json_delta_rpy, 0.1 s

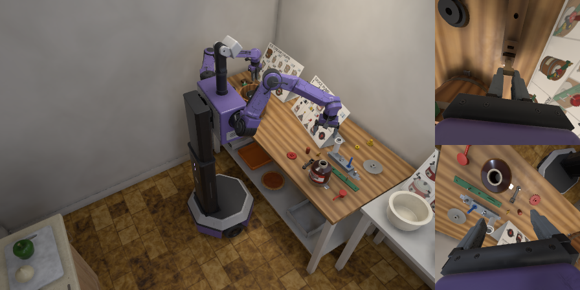R 470 -420 1095, 0 0 -100, -76 64 0, 94. L 525 430 920, 0 -3 -100, 100 7 0, 21. Base. Camera -541 -1309 2335, 26 63 -73, 90 -42 -4

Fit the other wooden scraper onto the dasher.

{"left": {"position": {"x": 0.1, "y": 0.0, "z": 8.0}, "grip": 0.00}}
